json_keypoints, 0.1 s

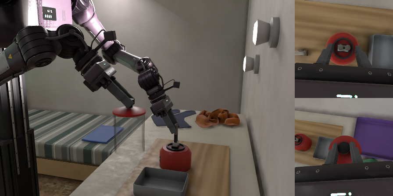R 455 -174 1127, 68 19 -71, 26 -96 0, 27. L 509 177 946, 50 0 -87, 0 -100 0, 52. Camera 697 -812 1285, -28 94 -22, 96 29 0
{"right": {"points": [373.4, -196.6, 1211.6, 449.0, -151.8, 1126.7, 461.3, -196.7, 1126.7]}, "left": {"points": [449.5, 176.9, 1050.2, 509.2, 140.9, 946.1, 509.0, 213.3, 946.1]}}

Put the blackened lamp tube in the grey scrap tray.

{"right": {"points": [373.1, -196.6, 1211.9, 452.2, -164.6, 1126.9, 457.5, -183.9, 1126.9]}, "left": {"points": [455.4, 177.1, 1038.3, 515.2, 140.9, 934.2, 515.1, 213.3, 934.1]}}
